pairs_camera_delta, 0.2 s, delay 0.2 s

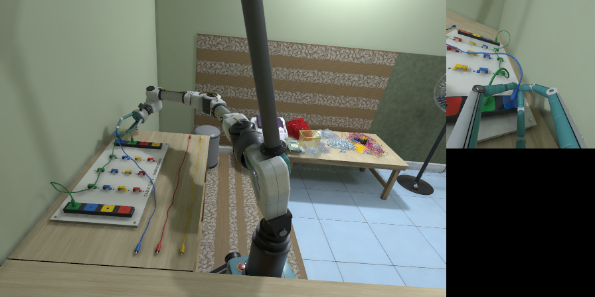R -532 -71 1375, -48 64 -59, -86 -23 46, 3, tips 0 -15 199, 2 0 199, -5 4 199. Base. Camera 732, 8 -87 -49

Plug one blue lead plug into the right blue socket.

position x=+1 y=+3 z=+7 grip=+2 thumb thumb_x=+0 thumb_y=+10 thumb_z=-3 index index_x=-13 index_y=-7 index_z=-6 middle middle_x=+13 middle_y=-8 middle_z=-6 | base forward=+0 left=+0 turn_left=+0.0
